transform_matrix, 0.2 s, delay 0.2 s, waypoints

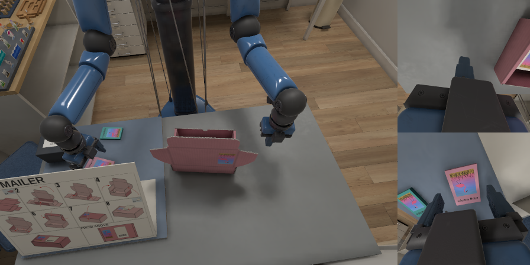R 505 -348 63, 1 0 -100, 92 -40 1, 91. L 525 285 89, 0 0 -100, -18 -98 0, 0. Base. Camera 843 8 761, -50 4 -86, 13 99 -2
right matrix: 0.395 0.919 0.013 0.505 0.919 -0.395 0.000 -0.348 0.005 0.012 -1.000 0.063; gripper: 0.091
left matrix: 0.983 -0.184 0.001 0.525 -0.184 -0.983 -0.001 0.285 0.001 0.000 -1.000 0.089; gripper: 0.000
base: 0.000 0.000 0.000

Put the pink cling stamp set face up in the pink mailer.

right matrix: 0.387 0.922 0.007 0.506 0.922 -0.387 -0.006 -0.351 -0.003 0.008 -1.000 0.062
left matrix: 0.981 -0.192 -0.001 0.525 -0.192 -0.981 0.009 0.288 -0.003 -0.008 -1.000 0.090
base: 0.000 0.001 0.000
